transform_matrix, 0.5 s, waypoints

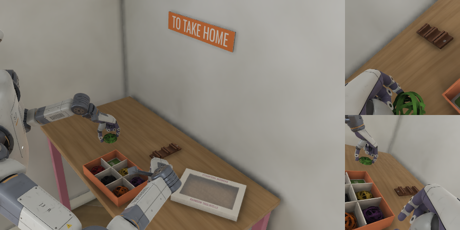R 521 -80 128, -15 40 -91, 40 86 31, 5, tips 15 32 125, 15 62 125, 7 43 74, -10 40 66, -22 39 59. L 436 300 73, 2 -3 -100, -97 -26 -1, 41, tips 15 -8 124, 15 -83 126, 6 -44 66, -10 -41 59, -22 -41 54. Base. Camera 288 -907 905, 30 81 -51, 94 -33 3
right matrix: -0.903 0.403 -0.151 0.521 0.318 0.861 0.397 -0.080 0.290 0.310 -0.905 0.128; gripper: 0.005; thumb: 0.015 0.032 0.125; index: 0.015 0.062 0.125; middle: 0.007 0.043 0.074; ring: -0.010 0.040 0.066; little: -0.022 0.039 0.059
left matrix: 0.255 -0.967 0.021 0.436 -0.966 -0.256 -0.026 0.300 0.030 -0.014 -0.999 0.073; gripper: 0.041; thumb: 0.015 -0.008 0.124; index: 0.015 -0.083 0.126; middle: 0.006 -0.044 0.066; ring: -0.010 -0.041 0.059; little: -0.022 -0.041 0.054
base: 0.000 0.000 0.000

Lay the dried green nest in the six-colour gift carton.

right index: 0.015 0.063 0.126
left matrix: -0.267 -0.964 0.005 0.433 -0.964 0.267 -0.004 0.195 0.003 -0.006 -1.000 0.069; gripper: 0.026; thumb: 0.015 -0.013 0.124; index: 0.015 -0.078 0.126; ring: -0.011 -0.041 0.059; little: -0.021 -0.040 0.054
